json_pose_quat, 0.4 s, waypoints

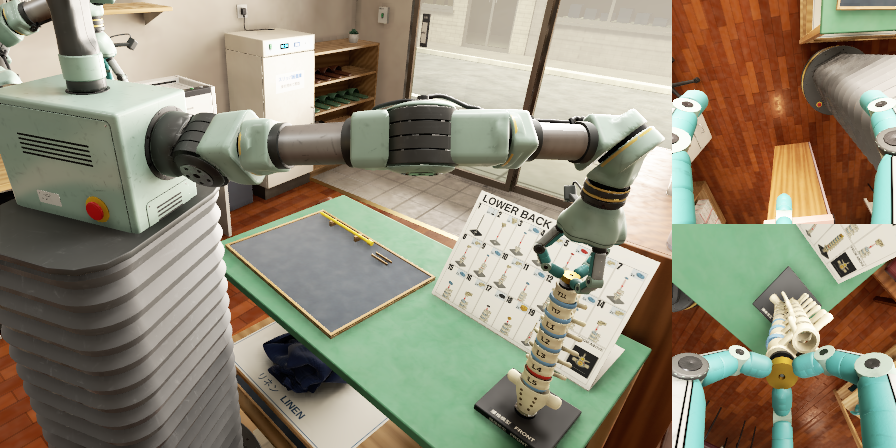R 129 -823 331, 3 2 -100, -20 -98 -2, 21, tips 0 -20 132, 16 8 132, -16 7 132. L 344 293 454, 0 0 -100, 0 -100 0, 142, tips 0 82 147, 71 -41 147, -71 -41 147. Base. Camera -592 -663 778, 82 28 -49, 34 -94 3
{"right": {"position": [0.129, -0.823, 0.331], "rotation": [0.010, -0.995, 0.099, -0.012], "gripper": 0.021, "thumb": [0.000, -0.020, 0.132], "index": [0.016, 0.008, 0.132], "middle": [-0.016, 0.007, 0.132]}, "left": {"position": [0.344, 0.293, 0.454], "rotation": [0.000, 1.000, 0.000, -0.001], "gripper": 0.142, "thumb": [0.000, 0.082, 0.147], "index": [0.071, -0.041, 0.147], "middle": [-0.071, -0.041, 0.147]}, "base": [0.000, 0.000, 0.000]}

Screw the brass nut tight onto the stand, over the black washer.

{"right": {"position": [0.128, -0.822, 0.330], "rotation": [0.000, -0.787, 0.616, -0.015], "gripper": 0.006, "thumb": [0.000, -0.012, 0.127], "index": [0.005, 0.001, 0.124], "middle": [-0.007, 0.001, 0.126]}, "base": [0.000, 0.000, -0.001]}
